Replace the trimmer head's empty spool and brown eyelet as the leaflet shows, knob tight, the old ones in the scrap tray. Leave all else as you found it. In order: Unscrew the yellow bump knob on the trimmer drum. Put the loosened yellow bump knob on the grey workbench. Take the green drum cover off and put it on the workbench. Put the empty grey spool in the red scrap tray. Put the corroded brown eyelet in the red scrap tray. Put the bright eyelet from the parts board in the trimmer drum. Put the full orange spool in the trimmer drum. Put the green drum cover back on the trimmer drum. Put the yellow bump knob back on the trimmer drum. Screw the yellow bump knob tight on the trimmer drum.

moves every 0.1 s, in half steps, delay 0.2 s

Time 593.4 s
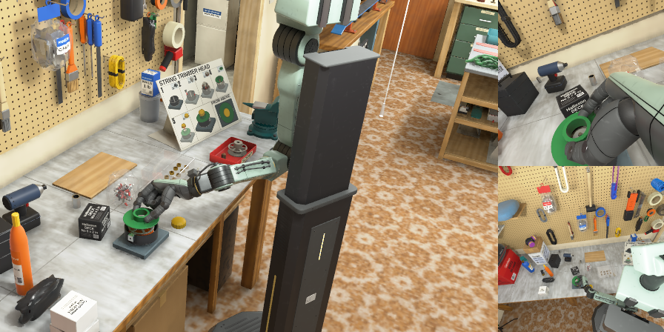C530 R442753603442558443431501572026t520525649i520586650m508554576r486552568e557731677

R494498496509500490500
R494500496511500490500
R495502498509500490500
R497504499506500493500
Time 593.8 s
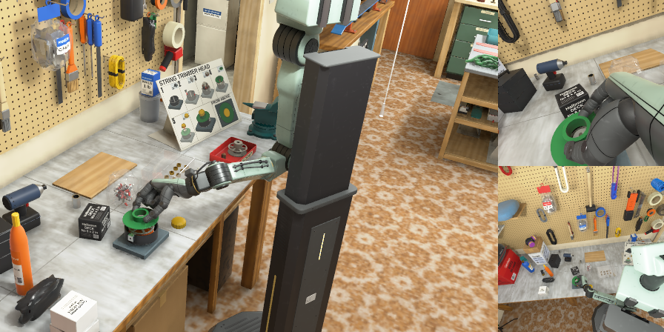C530 R442753602445564447431501572026t521525649i520586650m508554576r486552568e555731674

R500506500
R503506501
R503504503
R504504505495500504500
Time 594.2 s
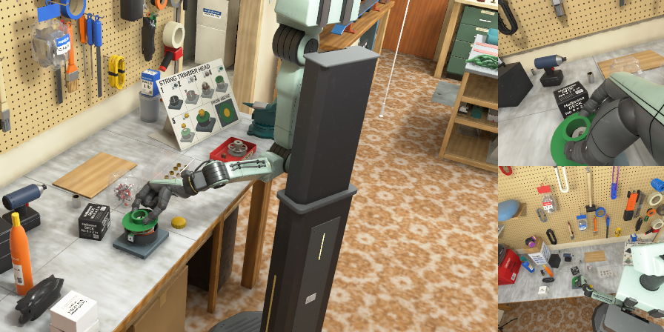C530 R441754602447567448431501572026t521525649i520586650m508554576r486552568e554732673

R507504506492500507500
R506504504489500510500t500519496
R503506503488500513500
R501506502
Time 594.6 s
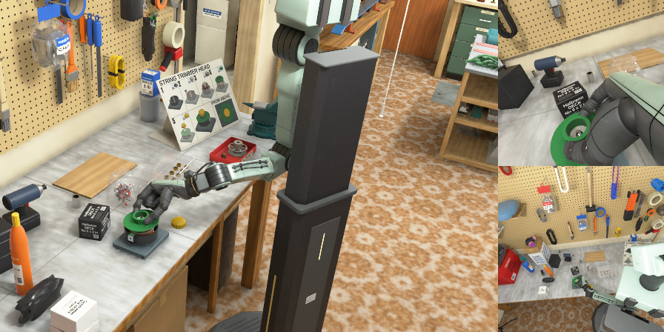C530 R442755603445563446431502572026t521525649i520586650m508554576r486552568e556731675

R499504498
R497502499
hold
R500500500
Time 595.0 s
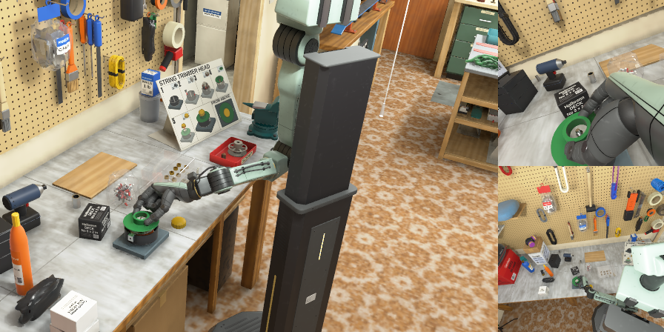C530 R442756603442558443431501572026t520525649i520586650m508554576r486552568e558731677

hold
R500500500
R500506500
R500514500
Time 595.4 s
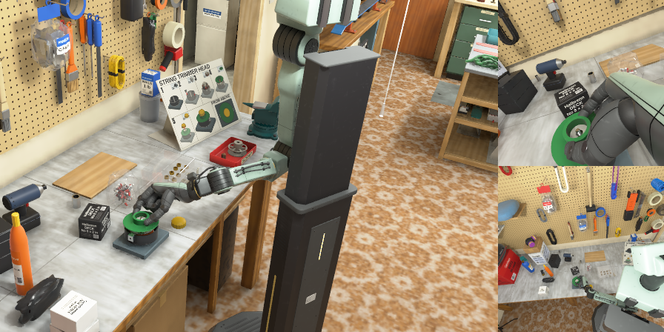C530 R442756603442558443431501572026t520525649i520586650m508554576r486552568e557731677

R500516500
R501514502
R501512502
R498510501
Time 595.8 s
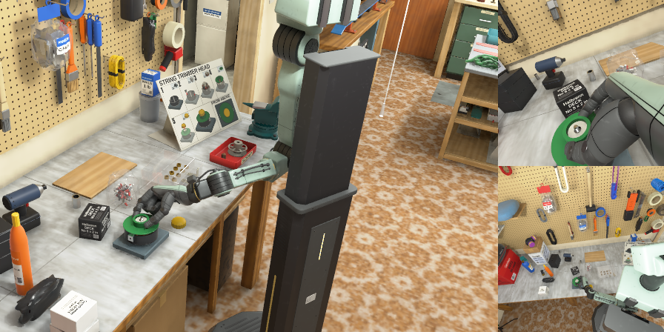C530 R442759603442558443431501572026t520525649i520586650m508554576r486552568e558731677

R498506501
R500504500
hold
hold
Rt501510499i501491499
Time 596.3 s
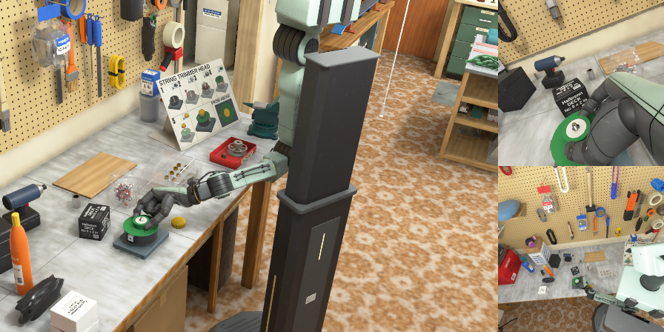C530 R442760603441558443431501572026t520525649i520586649m508554576r486552568e558731677

Rt500501500i500500501
Rt500499500i500501500
hold
Rt500499500i500501500
Ri500501500
Rt499495500i499505500m500500501r500500501
Rt499492500i499510500m500499506r500498505
Rt498491500i498511500m500498509r500497508
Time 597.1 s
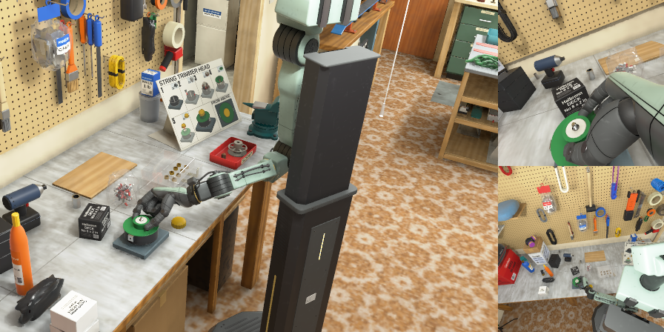C530 R442760603442558443431501572030t521522649i521588650m508554576r486552568e558731677

Ri498510500m500498509r500497508
Ri498507500m500500507r500499506
Ri498506500r500500504
R498492501t499499499i498504500
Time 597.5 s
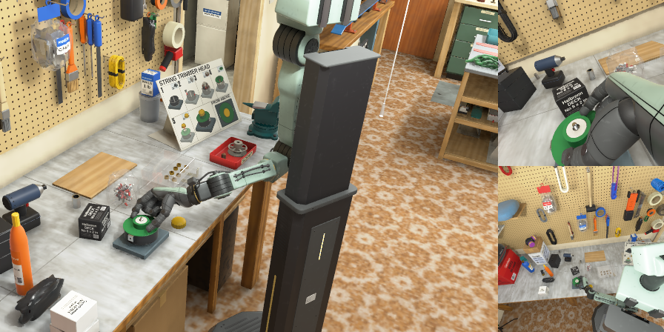C530 R442760603441558443431501572042t520514649i520597650m508552586r486548576e558731677

R498470501t499501500i499500500m500500501
R500452500t500508500i501491500m500500499r500500499
R500450500t501515499i502483499m500500496r500500496
R500462500t501501500i501500500m500500501r500500501
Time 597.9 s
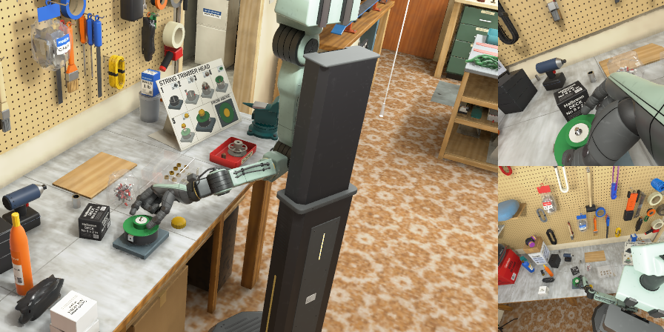C530 R442754603442558443431501572041t519515649i519598650m508552589r486549579e557731677

R500482500i500504500
hold
hold
hold
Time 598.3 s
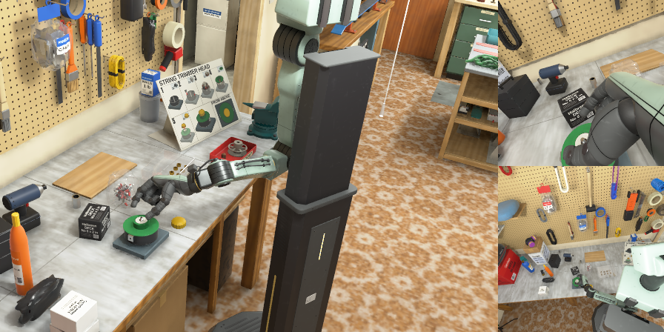C530 R442749603442558443431501572037t520518649i520595650m508552589r486549580e557731677

Rt500499500i500502501m500500501
Rt500493501i502508501m499501513
Rt500483501i505519501m498513537
Rt500480500i507520500m499546554
Rt500481498i507516499m501568543
Rt500486498i506507499m502558520
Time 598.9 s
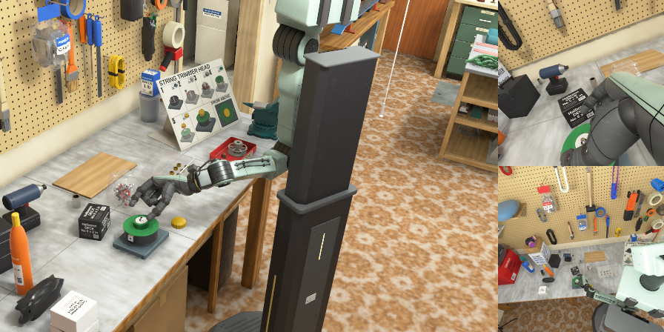C530 R442749603442558443431501572052t520508650i522606651m507554607r486549580e557731677

Ri504507499m502528503
Rm501509499
hold
R503498503503496497500t500503501i500499500m500501500
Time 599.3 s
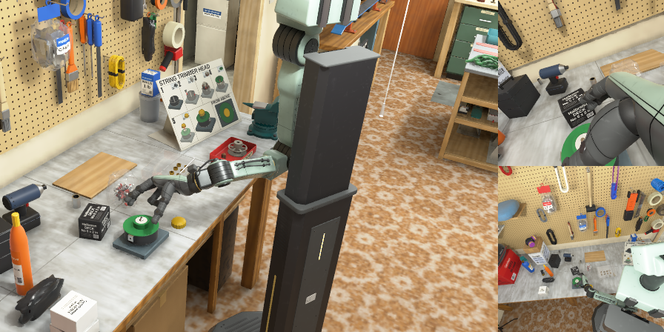C530 R442749603442558443431501572115t520487647i530624650m508623650r486549580e557731677

R508496510511486490500i500498501m500498500
R513496517518478485500t500507501i500498500m500496500
R516496520520476484500t500504501i500497500m500495500
R518500521520476486500t500505500i500494500m500493500
